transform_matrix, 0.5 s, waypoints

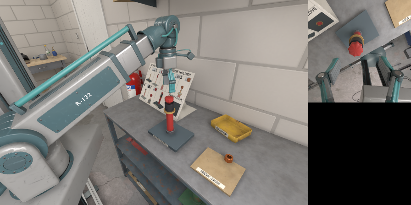R 468 279 1088, 0 -1 -100, 16 -99 1, 78. Base. Camera 404 -276 1336, -1 87 -50, 100 -4 -9
matrix: 0.987 0.158 -0.003 0.468 0.158 -0.987 -0.006 0.279 -0.004 0.006 -1.000 1.088; gripper: 0.078
base: 0.000 0.000 0.000

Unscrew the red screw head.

matrix: 0.985 0.170 0.002 0.468 0.170 -0.985 0.004 0.291 0.003 -0.003 -1.000 1.025; gripper: 0.056
